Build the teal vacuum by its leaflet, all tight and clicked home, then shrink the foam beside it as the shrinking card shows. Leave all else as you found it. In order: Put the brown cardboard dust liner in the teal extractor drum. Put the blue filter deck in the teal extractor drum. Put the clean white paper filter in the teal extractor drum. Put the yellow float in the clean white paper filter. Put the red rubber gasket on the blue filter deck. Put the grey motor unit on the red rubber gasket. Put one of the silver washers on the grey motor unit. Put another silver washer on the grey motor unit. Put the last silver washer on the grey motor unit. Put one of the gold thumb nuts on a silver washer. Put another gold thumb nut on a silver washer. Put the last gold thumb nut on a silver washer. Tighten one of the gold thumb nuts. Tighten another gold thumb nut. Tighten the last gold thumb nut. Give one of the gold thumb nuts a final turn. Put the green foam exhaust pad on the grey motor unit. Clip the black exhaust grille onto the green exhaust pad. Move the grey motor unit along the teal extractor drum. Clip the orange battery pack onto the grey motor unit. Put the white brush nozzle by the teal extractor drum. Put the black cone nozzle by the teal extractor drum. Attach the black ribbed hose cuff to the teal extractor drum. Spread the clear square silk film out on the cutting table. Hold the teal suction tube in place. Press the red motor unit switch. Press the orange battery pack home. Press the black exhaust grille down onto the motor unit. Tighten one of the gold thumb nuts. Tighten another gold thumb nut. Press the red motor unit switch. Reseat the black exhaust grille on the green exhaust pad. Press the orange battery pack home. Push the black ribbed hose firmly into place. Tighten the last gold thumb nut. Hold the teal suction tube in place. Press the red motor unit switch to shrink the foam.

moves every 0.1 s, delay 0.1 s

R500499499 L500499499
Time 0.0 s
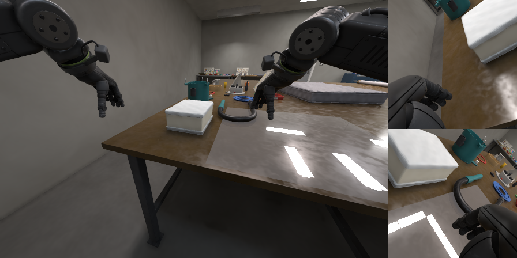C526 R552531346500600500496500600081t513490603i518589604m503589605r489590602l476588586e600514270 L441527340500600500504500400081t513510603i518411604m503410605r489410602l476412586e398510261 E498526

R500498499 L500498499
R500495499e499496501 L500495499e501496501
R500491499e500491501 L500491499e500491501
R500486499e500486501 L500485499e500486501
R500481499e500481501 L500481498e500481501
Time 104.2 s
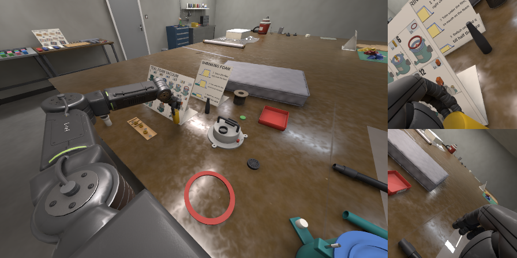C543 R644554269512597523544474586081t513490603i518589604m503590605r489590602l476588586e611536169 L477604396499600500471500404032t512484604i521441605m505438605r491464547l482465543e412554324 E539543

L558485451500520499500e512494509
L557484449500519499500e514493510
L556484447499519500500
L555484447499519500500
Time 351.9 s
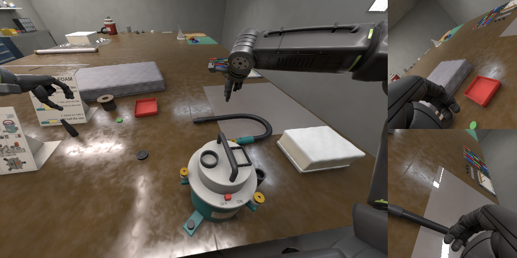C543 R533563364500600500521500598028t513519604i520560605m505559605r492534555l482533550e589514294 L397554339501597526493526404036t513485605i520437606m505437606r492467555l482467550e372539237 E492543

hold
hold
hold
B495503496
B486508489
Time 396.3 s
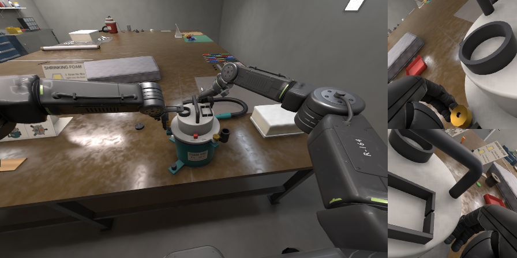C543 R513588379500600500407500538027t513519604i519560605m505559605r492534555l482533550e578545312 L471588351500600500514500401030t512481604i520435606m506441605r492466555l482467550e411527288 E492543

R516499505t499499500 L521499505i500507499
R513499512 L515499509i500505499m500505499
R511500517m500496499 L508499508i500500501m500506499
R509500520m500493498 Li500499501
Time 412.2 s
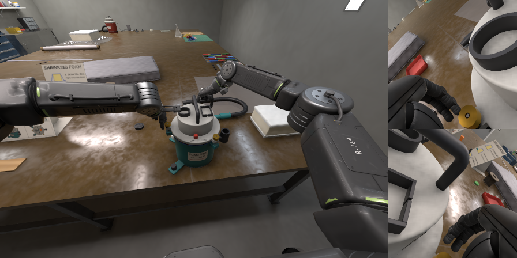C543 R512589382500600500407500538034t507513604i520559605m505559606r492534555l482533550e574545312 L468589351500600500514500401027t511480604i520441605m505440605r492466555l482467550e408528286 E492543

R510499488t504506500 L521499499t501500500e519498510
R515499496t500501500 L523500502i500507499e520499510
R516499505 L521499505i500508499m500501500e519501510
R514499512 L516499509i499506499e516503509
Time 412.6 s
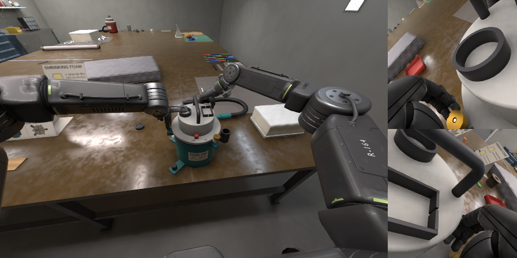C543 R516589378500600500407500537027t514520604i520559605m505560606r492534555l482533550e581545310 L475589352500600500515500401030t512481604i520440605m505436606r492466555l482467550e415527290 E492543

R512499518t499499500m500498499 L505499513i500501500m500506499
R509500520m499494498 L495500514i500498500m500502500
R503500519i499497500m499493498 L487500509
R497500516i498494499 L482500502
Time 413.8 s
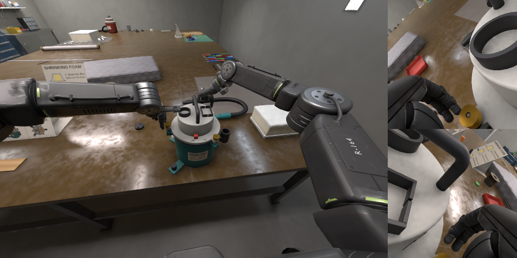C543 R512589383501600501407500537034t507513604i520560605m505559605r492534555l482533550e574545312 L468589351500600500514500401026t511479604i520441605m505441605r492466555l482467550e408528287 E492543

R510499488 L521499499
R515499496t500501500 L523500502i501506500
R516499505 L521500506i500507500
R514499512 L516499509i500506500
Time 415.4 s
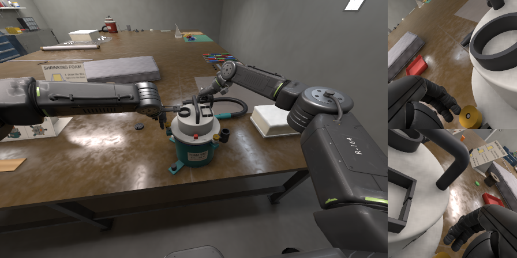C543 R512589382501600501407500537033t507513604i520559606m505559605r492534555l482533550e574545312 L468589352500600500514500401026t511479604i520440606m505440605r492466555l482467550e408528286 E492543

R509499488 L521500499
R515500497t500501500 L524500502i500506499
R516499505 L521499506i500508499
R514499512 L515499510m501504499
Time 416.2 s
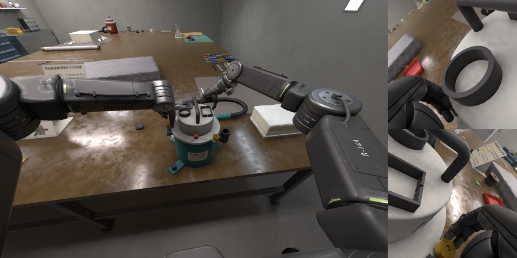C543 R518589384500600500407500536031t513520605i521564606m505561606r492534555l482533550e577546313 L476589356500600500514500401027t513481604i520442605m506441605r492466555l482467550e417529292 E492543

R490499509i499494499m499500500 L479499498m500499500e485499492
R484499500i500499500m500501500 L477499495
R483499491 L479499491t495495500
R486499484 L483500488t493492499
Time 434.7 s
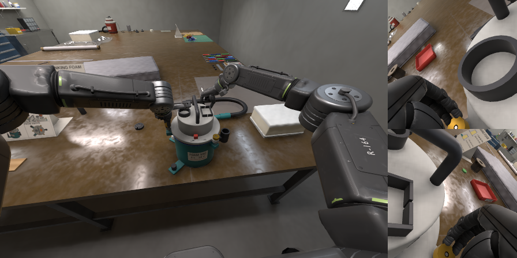C543 R516589383500600500415500553016t512526603i521555605m505553605r492534552l483533547e578543311 L472589353500600500531500405016t513475604i520448605m504446605r492466552l482467547e418523290 E492543

R499499498500518500500t505532484i495481493r500500498l500500498 L498499499500518500500t503467484i497515494m500516492r500500498
R499499498500529500500t505530486i495483493m500485493r500500498 L498499499500529500500t502471487i497512495m500514494r500500498l500499498
R499499498500534500500t506528488i495484494m500486494r500500498l500500498e498475495 L498499499501535500500t501473489i498512496m500512495r500499498e476508491
R499499498500536500500t507526489i497485494m500487494r500501498l500501498 L499499499501536500500t498475490i498512496m500511495r500499498l500499498
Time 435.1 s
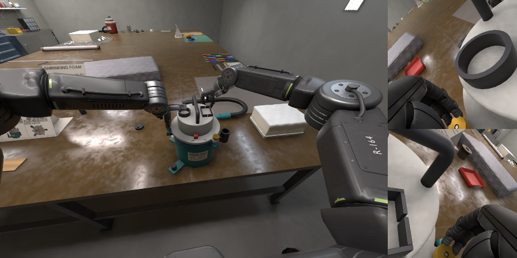C543 R516589383500600500429500571015t509526603i521554605m505553605r492534550l482533545e580540310 L472589354500600499509499400016t516476604i519447605m505447605r492466550l482466545e414524289 E492543

R499499498500536500500t508525490i497487495 L500499499501537500500t495476491i499512496m500510496r500499498
R500499499500537500500t509524491i497488496m499488495 L500499499500537499500t493477491m500509496l500499498
R500499499500537500500t509523491r499501499l500501499 L500499499500537499500t490478491r500499499
R500498499501531500500t510523491i497489496m498489495 L500499499500531499500t488478491
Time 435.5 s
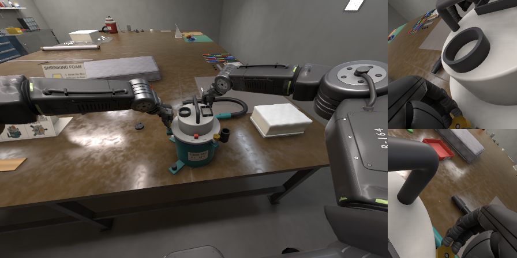C543 R516589383500600500465500594016t508525604i521553605m506553605r492535548l482534543e578531308 L472589354500600500467499406015t521475604i519445606m504448605r492465548l482465543e407527286 E492543

R500499499501519500500 Lt487477491i499515495m501509496
Rt511524491i498488496r500501499 L500499499501509500500t486476490m502510496
Rt511526490m500488495 Lt485476490
Rt511526489i498487495 Lt491476490i497514495
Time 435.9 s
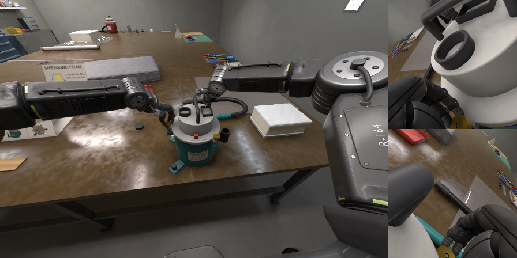C543 R516589383500600501486499599016t509525604i520553605m504553605r491536547l482535542e574527309 L472588354500600500448500415016t515475604i522446606m504448605r492464547l482465543e404531285 E492543

Lt493477491m501509496
Rt508520493i498490497m500491496 Lt496483494i497510497m500506497
Rt503507498i499497499m500497499 Lt498494498i499503499m500502499
Rt500499500i500501500m500501500 Lt500501500i500499500m500499500
Rt500499500i500502500m499501500 Li501499500m500498500
Rt500499500i500502500m499502500 Lt500501500i500498500m500497500
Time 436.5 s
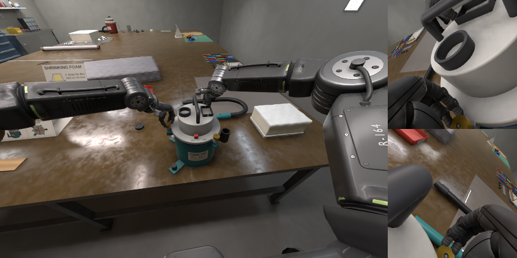C543 R516588383500600501486499599019t509522604i521554605m505554605r491536547l482535542e574527309 L472588354500600501447500415020t514478605i522444606m504448605r492464547l482465543e404531285 E492543

R500499498t501499500i500503500m500503500 Lt500501500i500497500m500497500
Rt501495500i500506500m500506500r500499501l500500501 Lt500504500i500495500m500494500r500500501l500501501
Rt503494500i499505500l500499503 Lt499505500i499495500m501493500r500501504l500500502
Rt503497500m500504500r500498505l501497504 Lt499503500i499497500m501495500r500501503l500501503
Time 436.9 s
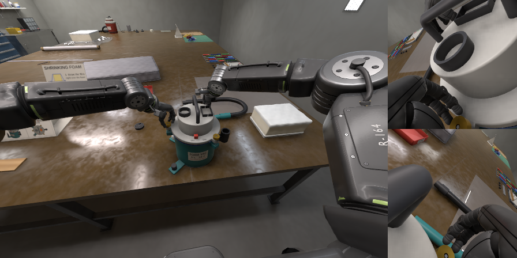C543 R516588383500600501486499599027t509519604i521559605m505558605r492535547l482535543e574527309 L472588354500600500447500415027t513481605i522441606m504442605r492465548l481465543e403531285 E492543

Rr500499504l500499504 Lr500501506l501503504
Rl500500502 Li499500500l501502504
Rr500500502l500500501 Ll500500503
R500499499500497500500l500500501 L500499498500497500500r500500502l500500502e503496501
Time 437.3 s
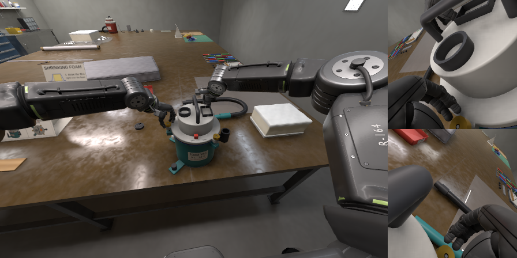C543 R516588383500600501486499599031t512517604i520561605m505561605r492534551l482534547e574527309 L472588354500600500447500415032t513483605i520438606m505439605r492466554l482467548e403531285 E492543

R500499499500484500500r500500502 L500499498500484500500e508489502
R500500498500469500500l500500501 L500499498500469500500
R501500499500458500500r500500502l501500501 L501500499500458500500l500500501
R502499499500453500500l501500501 L501499499500453500500e529483510
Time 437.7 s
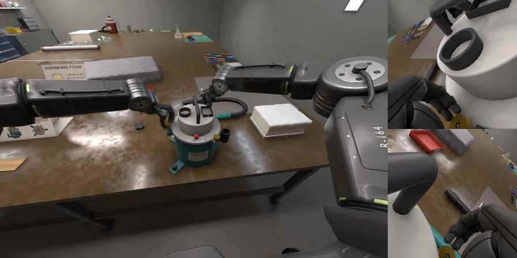C543 R515589383500600500465500594031t512517604i520561605m505561605r492534553l481533548e576529309 L472589353500600500467500406032t513483605i520439606m505439605r492466555l482467549e406529285 E492543

R501499500501451500500r500500502l500500501 L501499500500451500500
R500499499501453501500l500500501 L500499499501453500500
R500499499501467501500 L500499499501467501500
R500499498500482501500 L499499499501482501500
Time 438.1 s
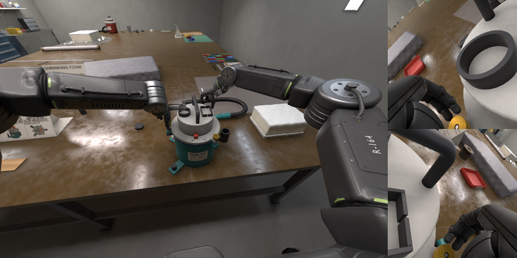C543 R515589383501600500421500561031t512517604i520561605m505561605r492534555l482533549e579540310 L472589354501600500521499402032t513483605i520439606m505439605r492466555l482467550e414523288 E492543

hold
L499499498
hold
hold
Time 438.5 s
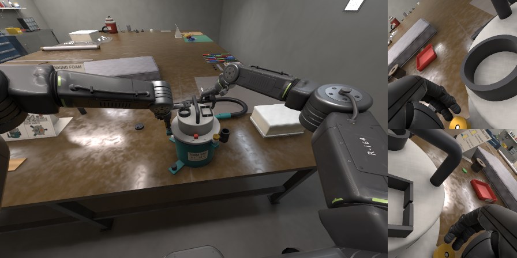C543 R516588383500600500415500553031t512517604i520561605m505561605r492534556l482533549e579543311 L472589354500600500531500405032t513483605i520439606m505439605r492466555l482467550e418523290 E492543

Rt501505500i500495500m500495500 Lt500494500i500506500m500505500
Rt501510500i500490500m500490500 Lt500489500m500510500
Rt501508499i499497500m500496499r500500499 Lt500494500i500507500m500505500
Rt502521493i498491497m500492496r500500497l500500498 Lt500500499i500507500m500505500
Rt504532485i498484494m500486493 Lt501491497i499505498m500504498
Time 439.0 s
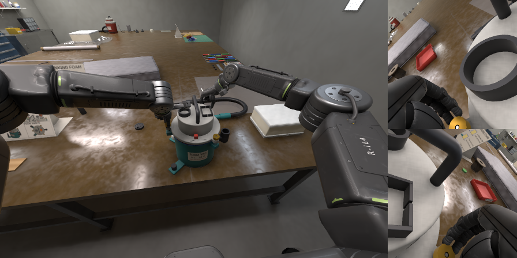C543 R516589383500600500415500553020t512523604i520556606m505555605r492534555l482533549e579543311 L472589354500600500531500405021t513478605i520444606m505445606r492466555l482467550e418523290 E492543

R499499499t504526489i499486495m500488495l501500498 Lt502477492i498510496m500510495r500500498l501500498
Rt504524491r500500498l501501498 Lt503471489i498512495m499512494
Rr500500498 Lt503471489m499512495r500500497
Rt504524490r500500498l500500498 Lt503471488m499513494l501500498
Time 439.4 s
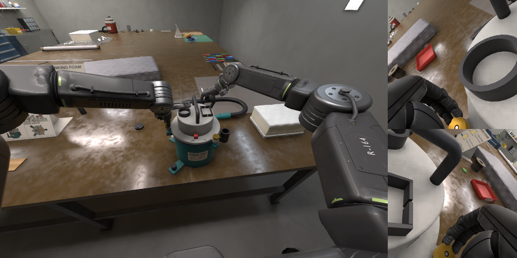C543 R516589383500600500415500553017t512525603i521555605m506554604r492534552l482534547e578543311 L472589354500600500531500405018t513477604i520447605m505446605r492466554l482467549e418523290 E492543

Rr500500498l500500498 Lt503470487i498513495m500514494r500500498
R499499498500506500500e500493498 L499499499500507500500t504468485i497515494m500515493r500500498l500500498
R499499498500518500500r500500498l500500498 L499499499500518500500t504466484i497516494m500516493r500500498l500500498e488502495
R499499498500529500500 L499499499500529500500r500500498
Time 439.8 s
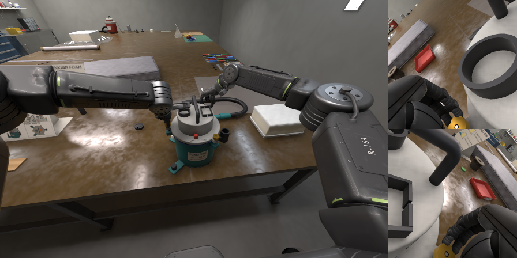C543 R515589383500600500417500556017t512525604i521555605m506554604r492534550l482534545e578542311 L472589353500600500527500404016t513476604i520447605m504447605r492466551l483467546e418523290 E492543

R499499499501535500500i497487496r500501498l500501499 L499499499500534500500t503468485i498515494m501514493r500500498l500500498
R499499499501536500500t508525490l500501499 L499499499500536500500t501470486r500500498
R499499499501537500500t510526489i497487496m499486495 L499499500500537499500t498473488i497514495m502512494l500499499e479511493
R500498500500537501500t512530486i497486495m498485494r500501499 L500499500501537499500t495475489i497513495m501511495r499499498l500499499
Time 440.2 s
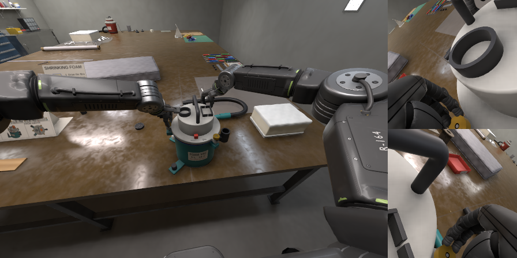C543 R516589383500600500445500584017t507525603i521554605m506555604r492535548l482535543e579534309 L472589354499600499488499401015t519474604i521446605m503448604r492466549l482467544e411525287 E492543

R500498500500537501500t513533483i497484494m498483492 L500499499501537499500t492476490
R500499500500531500500t514534482 L500499499501531499500t490476490m501510496l500499499
Rt515533483m500485493r499501500 Lt488476490m501509496r500499499
R500498499501509500500t515532484m501489495 L500499499500509500500t486477490
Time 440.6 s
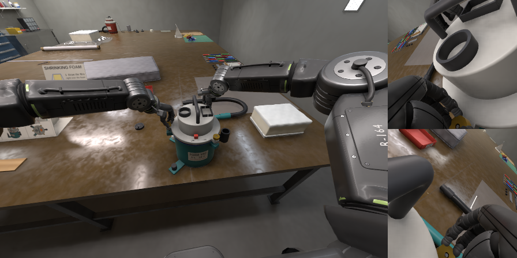C543 R516589383500600500481500598014t506526603i521553605m503552604r492536547l482535543e574527308 L472589354500600500451500413014t523473604i520446605m504448604r491465547l482466543e405529285 E492543

Rt516530485i496485494 Lt484477490r500499499l500499500
Rt516528486m501490495 Lt483478490
Rt516527488i496486495m501491496
Rt513520492i497489496m501493497
Rt504507498i499496499m500498499
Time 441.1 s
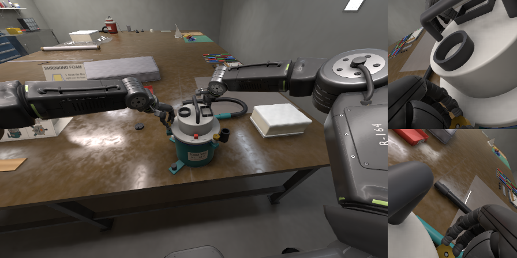C543 R516589383500600501486499599015t507526603i522555605m504552604r491536547l482535543e573526309 L472589354500600500448500415013t523473604i520446605m503448604r492464547l482465543e404531285 E492543

Rt499500500i500500499m499500500
Rt499499500i500501500m499501500
R499499499t500499500i500502500m500502500 Li498512496
Rt501499499i500502500m500503500
Rt502494500i500505500m500506500r500499501l500500501
Rt505493501i499504501m501506501r500500503l501498502
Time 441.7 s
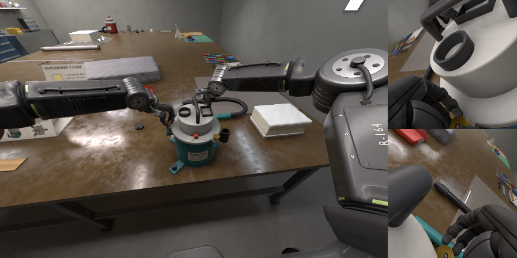C543 R516589383500600501486499599020t505523603i522557605m503554604r491536547l482535543e573526309 L472589354500600500448500415013t523473604i520446605m503448604r492464547l482465543e404530285 E492543

Rt506495502r500498505l500498504
Ri498501500m502502501r500499503l500499503
Rt503501500m501501500r501498503l500500502
Rt501501500r501499503l501500501
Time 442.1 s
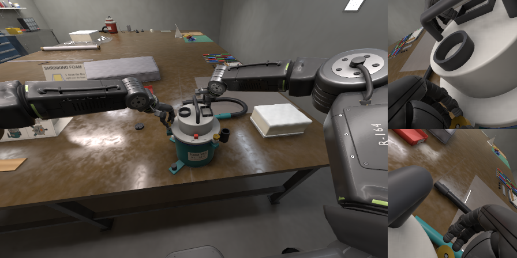C543 R516588383500600501486499599032t511517604i521561606m504560605r491534551l482533546e573526309 L472589354500600500448500415013t523473604i520446605m503448604r492464547l482465543e404530285 E492543

R500499499500497500500l501500501
R500500499499484500500r500500502l500500501
R500500499499469500500l500500501
R501500499500458500500l500500501
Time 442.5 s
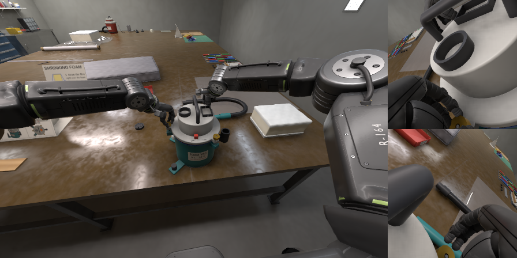C543 R515588383500600500481500598031t512517604i520561605m505561605r492533554l482533547e574527309 L472589354500600500448500415013t523473604i520446605m503448604r492464547l482465543e404530285 E492543

R501499499501453500500r500500501l500500502
R501499500501451500500
R501499500501453501500 Li499511496
R500500499500467501500
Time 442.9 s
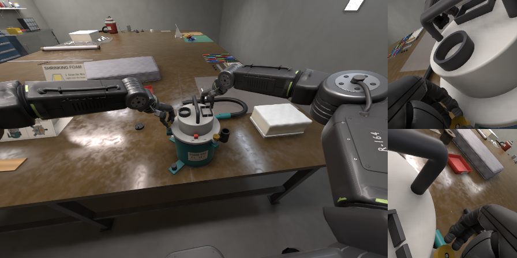C543 R515588383501600500434501576031t512518604i520561605m505561605r492533555l482533549e579537310 L472589354500600500448500415013t523473604i520446605m503448604r492464547l482465543e404530285 E492543

R500500498501482501500
Li498509497
hold
R500499499
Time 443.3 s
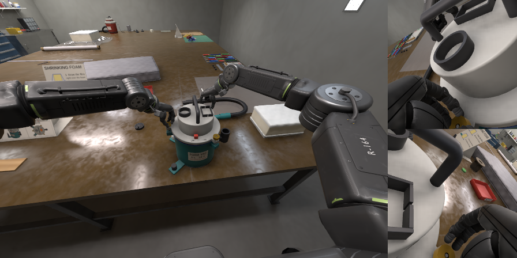C543 R516589383500600501415500553031t512518604i520561605m505561605r492533556l482533550e579543311 L472589354500600500448500415013t523473604i522447605m503448604r492464547l482465543e404530285 E492543

hold
Rt500506500i500495500m500495500
Rt500510500i500490500m500490500
Rt501510498i500496499m500496499r500500499
Rt501500500i501500500m501500500r499500500
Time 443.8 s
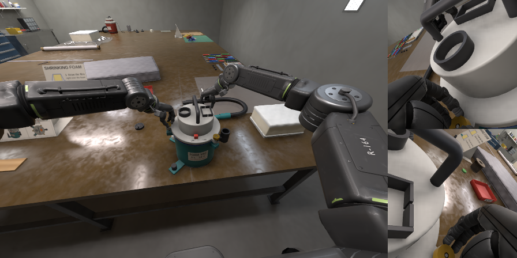C543 R516589383500600501415500553021t512523605i520556606m505555606r492533556l482533550e579543311 L472589354500600500448500415013t523473604i522447605m503448604r492464547l482465543e404530285 E492543

Rt502515495i499493498m500494497r500500499l501500499
Rt503528488i498484495m499486494r500500498l501500498
Rt505537480i497479492m499481490
Rt505536481m499482491r500500497l500500498
Rl500500498
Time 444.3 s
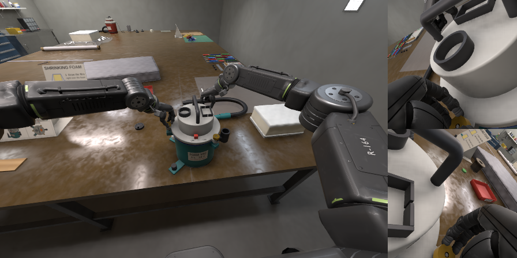C543 R516589383500600501415500553017t513525604i521554605m505554604r492533553l483533548e579543311 L472589354500600500448500415013t523473604i522447605m503448604r492464547l482465543e404530285 E492543

Rt504536481r500500498
R499499499500507500500t504535482m502485493r500500498l500500498 L500499499
R499499499499518500500t504533483i496483493m503487494r500500498e501487497
R499499499499529500500t504531485i496484494m503488495r500500498l500501498
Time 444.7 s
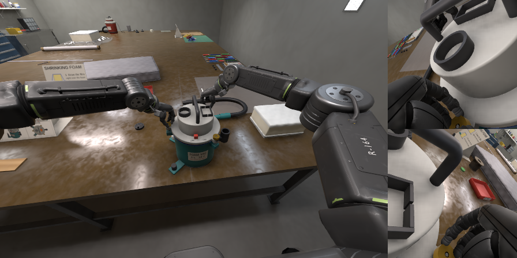C543 R516589383500600501418500557015t513525604i522554605m503551604r492533551l482533546e579543311 L472589354500600500448500415013t523473604i522447605m503448604r492464547l482465543e404530285 E492543

R499499498500534500500t503529486m501489495r500501498
R499499498500536500500t504527488i495486495m500489495l500501498
R499499498500537501500t506525489m500489495e488473497
R500499499500537501500t509521492i496489496m500491496r500501499l500501499
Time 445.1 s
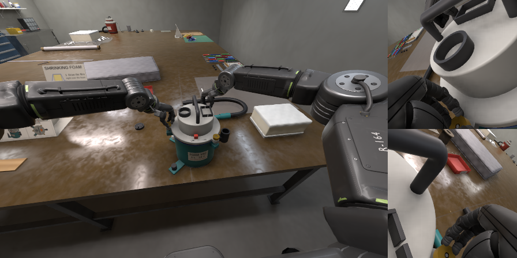C543 R516589383500600500446500584015t507526603i521554605m505553605r492534549l482534544e579535309 L472589354500600500448500415013t523473604i522447605m503448604r492464547l482465543e404531285 E492543

R500499499500537500500t511522492m500490496
R500499499500530500500t513522492
R500498499501519499500t514522492i498489496m499489495r499501499
Rt516523491i498488496m499488495
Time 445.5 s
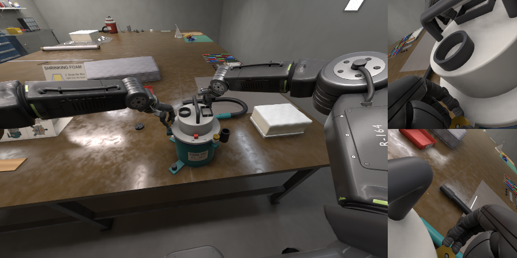C543 R516589383499600500483500599014t504527603i520553605m506553605r492535548l482535543e574527309 L472589354500600500448500415013t523473604i522447605m503448604r492464547l482465543e404530285 E492543

Rt517523491
hold
R500499499500501500500t518523491i497487495r500501500
Rt513517494i497490496m499492496 Lt490483493i498506498m501508496
Rt505506499i499497499m500497499r500500499 Lt495494499i499502500m501503499
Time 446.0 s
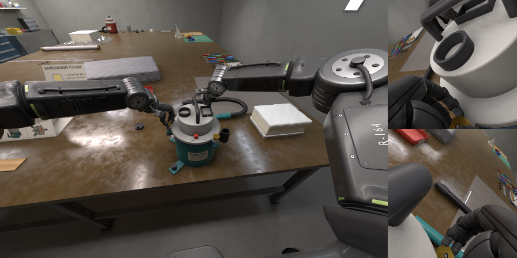C543 R516589383500600501486499599013t505527603i521553605m505553605r491536547l482535543e573526309 L472589354500600500448500415013t523473604i522447605m503448604r492464547l482465543e404530285 E492543

Rt500499500i500501500m500501500r500499500 Lt500501500i500499500m500499500
Rm501504501 Lt499501500m500498500
Rt499498500i500501500m500504501 Lt499501500i501498500m500497500
Rt500498500i500502500m500504501 Lt499502500i500497500m500497500
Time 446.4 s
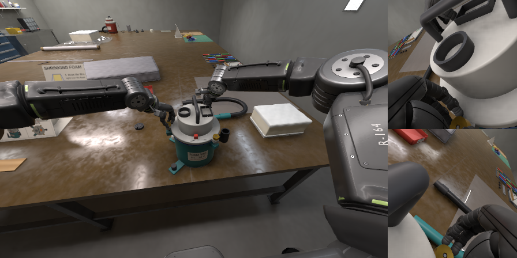C543 R516589383500600500486500599017t504525603i521555605m506554604r491535547l482535543e573526308 L472589354500600500447500415016t524475604i522446605m503447604r492464547l482465543e404531285 E492543

R499499498t502493500i500506500m500506500r500500501l500499501 Lt497506500i500494500m500494500r500501501l500501501
Rt506491501i499506500m500506500r500498502l500500502 Lt492509500i499495500m501493500r500502503l500500502
Rt507494501i499504500r500499505l500499503 Lt490507500i499496500r500501505l500501503
Rt506497501 Lt492503501m501497501l501502504
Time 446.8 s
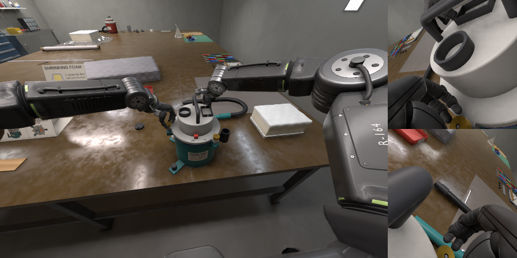C543 R516589383500600500486500599030t507518603i521561605m505560605r492534549l481535544e573526309 L472589354500600500447500415029t519482604i521440605m504440604r492466549l481465544e404531285 E492543

Rt504500501r500500503l501498504 Lm501499501r500500502l501502504
Rr500500502 Li499499500r500499503l500500502
Rr500500502l501499503 Lt499499500l500500501
Lr500500502l500500501
